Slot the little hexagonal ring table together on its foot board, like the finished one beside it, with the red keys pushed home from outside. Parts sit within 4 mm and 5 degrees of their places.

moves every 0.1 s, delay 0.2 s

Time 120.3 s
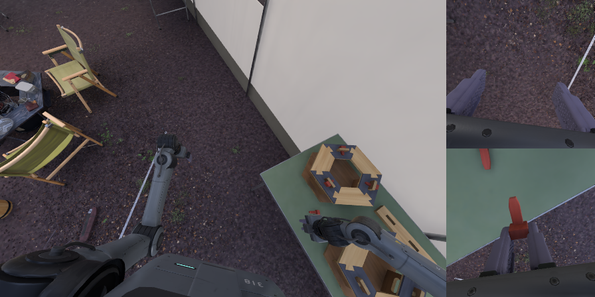C570 R601696224500600500511500401023e643582184 L447698308500600500402500519094e437651218

R525471450500494501500e490431490
R525471450500495500500
R524471450500495500500
R524473449500495500500
R525480449501494500500
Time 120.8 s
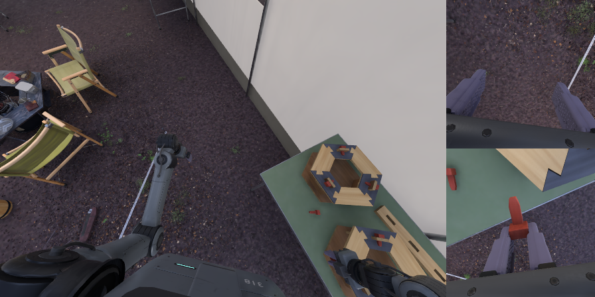C570 R615680195500600500522500402023e640543177 L447698308500600500402500519094e437651218

R525490449501494500500
R520512459500494500500
R513531472500494500500
R505535486500495500500
R502527495
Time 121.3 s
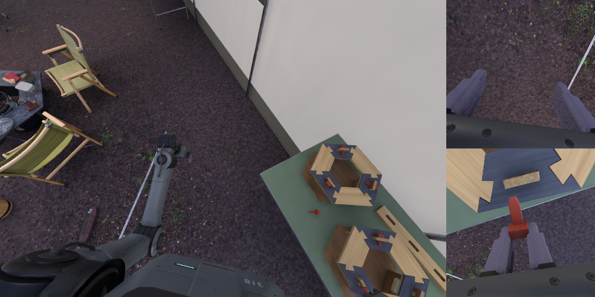C570 R627677170499600500533501405023e634530176 L447698308500600500402500519094e437651219

R501514500
R500504501
hold
hold
R501501500
R502502500499499500500
